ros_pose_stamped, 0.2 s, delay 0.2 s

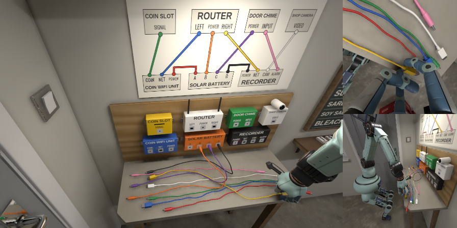R 364 -300 780, 19 -5 -98, 1 -100 5, 29, tips 0 29 102, 17 10 147, -17 10 147. Base. Head -8 34. Camera 69 198 1428, 82 -11 -56, -13 -99 0
pose: {position: {x: 0.3638, y: -0.2998, z: 0.7796}, orientation: {x: 0.995, y: 0.008, z: 0.097, w: 0.025}}
gripper: {position: 0.0288}
thumb: {thumb_x: 0.0000, thumb_y: 0.0287, thumb_z: 0.1024}
index: {index_x: 0.0165, index_y: 0.0097, index_z: 0.1469}
middle: {middle_x: -0.0168, middle_y: 0.0095, middle_z: 0.1465}
base: {forward: 0.0000, left: 0.0000, turn_left: 0.000}
head: {pan: -0.132, tilt: 0.595}

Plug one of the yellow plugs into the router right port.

pose: {position: {x: 0.3639, y: -0.2998, z: 0.7795}, orientation: {x: 0.995, y: 0.008, z: 0.097, w: 0.025}}
gripper: {position: 0.0158}
thumb: {thumb_x: 0.0000, thumb_y: 0.0286, thumb_z: 0.1022}
index: {index_x: 0.0055, index_y: 0.0037, index_z: 0.1439}
middle: {middle_x: -0.0058, middle_y: 0.0035, middle_z: 0.1435}
base: {forward: 0.0002, left: 0.0000, turn_left: 0.000}
head: {pan: -0.131, tilt: 0.597}
